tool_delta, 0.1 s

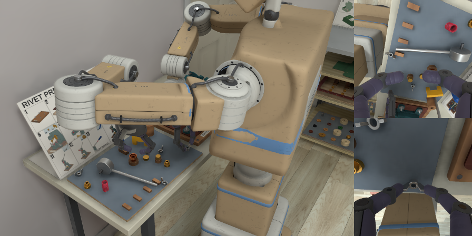R 36 802 1012, 20 97 -14, 59 0 81, 29, tips 0 -22 146, 0 23 146. L -127 687 830, 5 98 17, -96 0 29, 25, tips 0 21 130, 0 -21 131. Base. Camera 853, 0 56 83, 100 0 0

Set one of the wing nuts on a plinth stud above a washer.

R522502464501499519485t500516495i500478492 L500500500500500500499t500500500i500501500 B500500500
